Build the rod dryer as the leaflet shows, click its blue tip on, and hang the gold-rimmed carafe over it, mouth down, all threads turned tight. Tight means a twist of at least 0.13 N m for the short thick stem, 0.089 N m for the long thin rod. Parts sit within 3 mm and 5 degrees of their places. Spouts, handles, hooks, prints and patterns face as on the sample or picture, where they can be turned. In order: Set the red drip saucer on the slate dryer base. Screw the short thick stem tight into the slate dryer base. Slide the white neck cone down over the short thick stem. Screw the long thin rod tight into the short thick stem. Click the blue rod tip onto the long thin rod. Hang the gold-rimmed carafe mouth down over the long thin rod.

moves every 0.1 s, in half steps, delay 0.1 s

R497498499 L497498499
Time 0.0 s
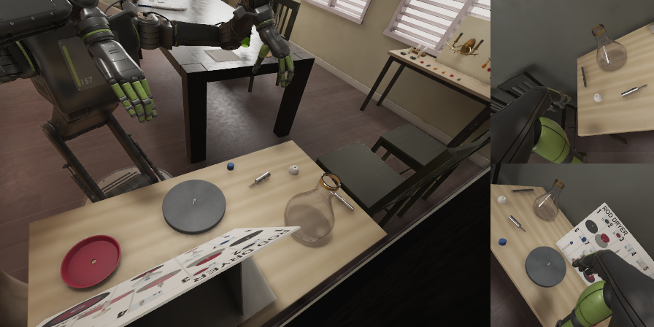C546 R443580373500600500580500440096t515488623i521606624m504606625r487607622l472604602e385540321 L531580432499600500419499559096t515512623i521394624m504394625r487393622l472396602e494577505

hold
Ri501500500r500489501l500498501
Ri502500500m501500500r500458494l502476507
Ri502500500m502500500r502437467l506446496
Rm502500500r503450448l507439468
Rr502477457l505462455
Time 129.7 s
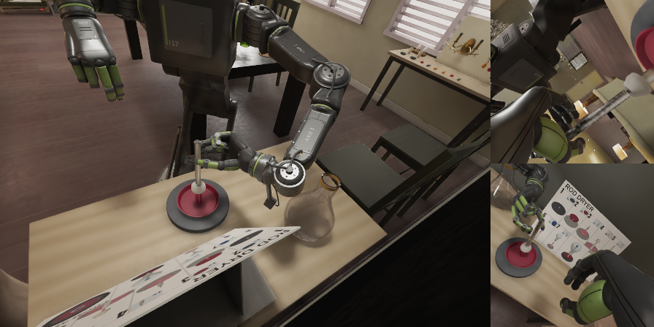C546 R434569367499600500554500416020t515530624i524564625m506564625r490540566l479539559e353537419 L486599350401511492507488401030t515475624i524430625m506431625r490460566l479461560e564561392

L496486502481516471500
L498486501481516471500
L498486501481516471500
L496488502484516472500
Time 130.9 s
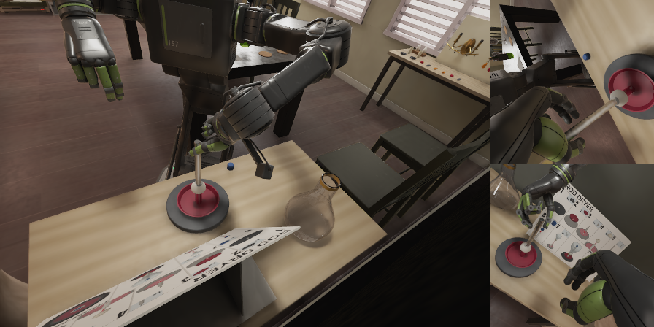C546 R434569366499600500554500416020t515530624i524564625m506564625r490540566l479539559e353537419 L485594349430571507454462420030t515475624i524430625m506431625r490460566l479461560e549534385

L495488504481516471500
L495488504483514470500
L495490504484514472500
L494490502482516473500
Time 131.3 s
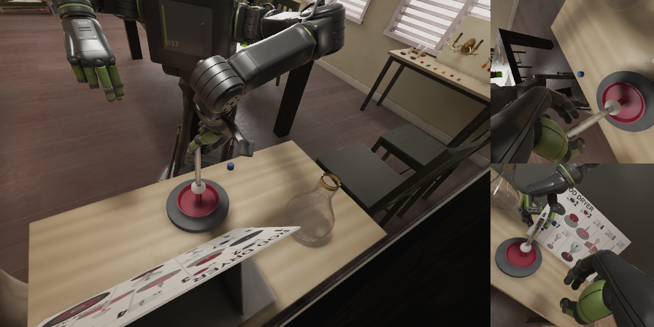C546 R434569366499600500554500416020t515530624i524564625m506564625r490540566l479539559e353537419 L485592349448585504437464431030t515475624i524430625m506431625r490460566l479461560e542528385

L494490502481516471500
L495490504481516471500e457466501
L495488504482516473500
L495490504484514472500
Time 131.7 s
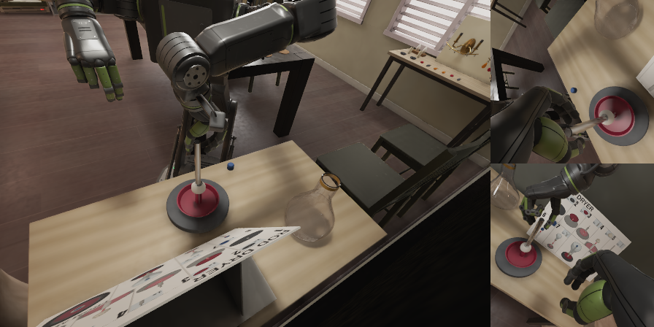C546 R434569366499600500554500416020t515530624i524564625m506564625r490540566l479539559e353537419 L484591349467594497422471444030t515475624i524430625m506431625r490460566l479461560e534520385

L497492503485512476500
L497494503488510481500
hold
hold
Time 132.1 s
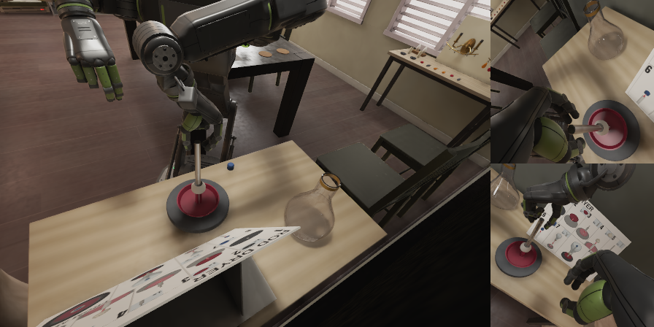C546 R434569366499600500554500416020t515530624i524564625m506564625r490540566l479539559e353537419 L484589349481598490414479454030t515475624i524430625m506431625r490460566l479461560e529517385

L503498503500500500500
hold
L501498502500498500500t500499500i500499500
L501498502500486500500t501495499i500501500m500502499r500500499l500500499
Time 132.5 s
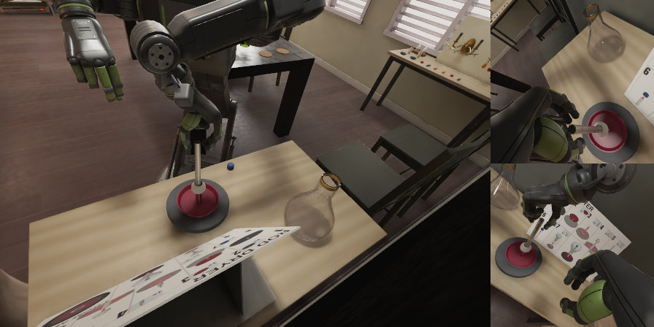C546 R434569366499600500554500416020t515530624i524564625m506564625r490540566l479539559e353537419 L484589349482598490414479454030t515475624i524430625m506431625r490460566l479461560e529517385

L499498503500466500500t501500500i500499500m501500500r499500500l500500499
L500498504500432500500t500496499i500502500m500502499r500500499
L500498504500406500500t500492498i500504499m500504499r500500497l500500498
L499498503500394500500t501489497i499505499m500506498l501500497e506506498
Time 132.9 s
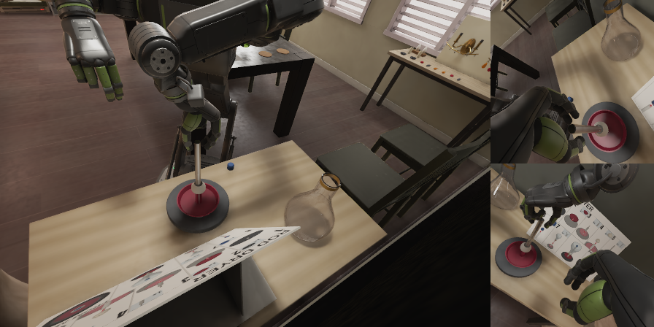C546 R434569366499600500554500416020t515530624i524564625m506564625r490540566l479539559e353537419 L484589350487598484437479426025t515472623i524431625m506432624r490460565l479461559e528519384

L497498503500392500500t500505501i500500501m500498501r500500499l501500500
L497496503498392501500t500509502r500500502l500500502
L500498504498392501500t500510503l500500502e545512504
L499498503500392500500t500503501r500500502
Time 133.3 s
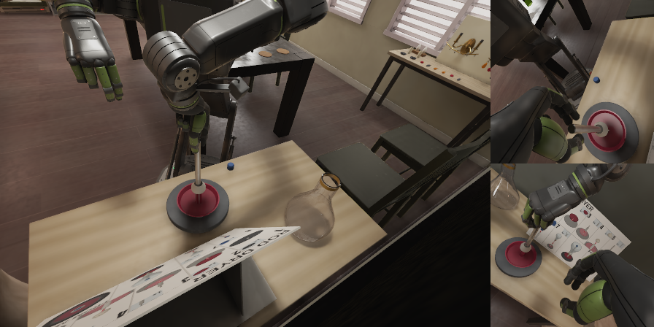C546 R434569366499600500554500416020t515530624i524564625m506564625r490540566l479539559e353537419 L484589349503598479510478403027t515474624i523432626m506432625r490460564l479461559e534520385

L498500501500392500500l500500501e555510511
L498498501500392500500r500500501
L498498501500390500500e555496522
L500496500500390500500e552492525
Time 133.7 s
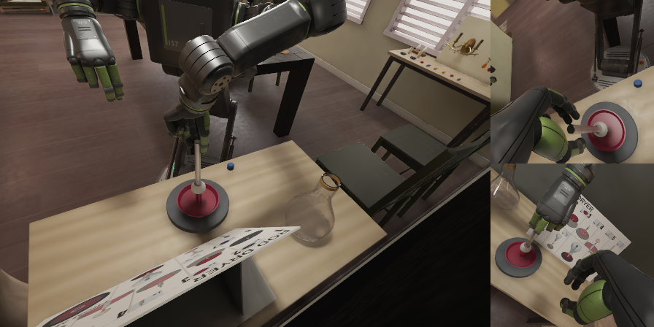C546 R434569366499600500554500416020t515530624i524564625m506564625r490540566l479539559e353537419 L484590349518598488577479440029t515476624i524432626m506432625r490460566l479461560e546520389

L500498500498392501500e549490527
L500498500498392501500
L500498500500402500500t500495500i500506500m500505500
L498496501500432500500
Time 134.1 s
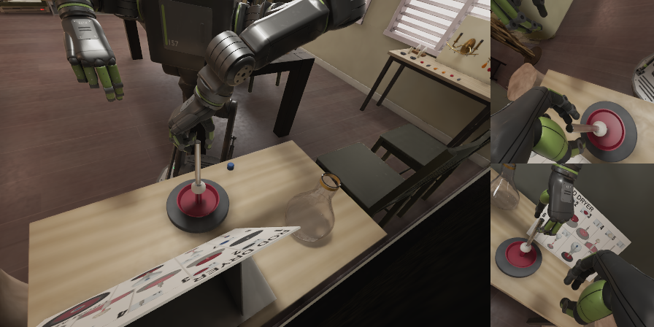C546 R434569366499600500554500416020t515530624i524564625m506564625r490540566l479539559e353537419 L484589349521598503597479515028t515475624i524432626m506432625r490460566l479461560e553513396

L498498501500462500500t500495500i500506500m500505500
L498498501500484500500t500495500i500507500m500505500
L501498502t500496500i500506500m500505500
L501498502500502500500t500495500i500505499m500505500
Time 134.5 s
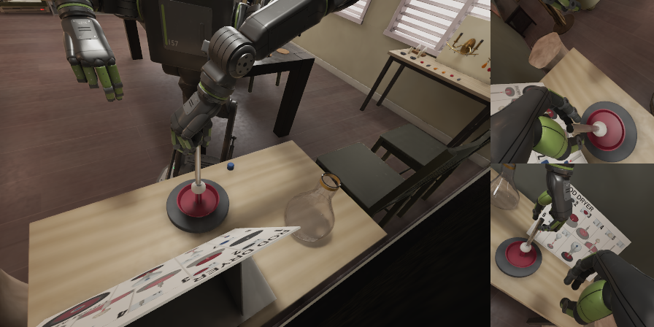C546 R434569366499600500554500416020t515530624i524564625m506564625r490540566l479539559e353537419 L484589349519598509590479538014t515469625i524441626m506439625r490460566l479461560e552510397

Lt500495500m500501500
L502498504500502500500t500495500
Lt500495498i499504499m500503498l500500499
Lt501488496i498508498m500508497r500500497l500500497
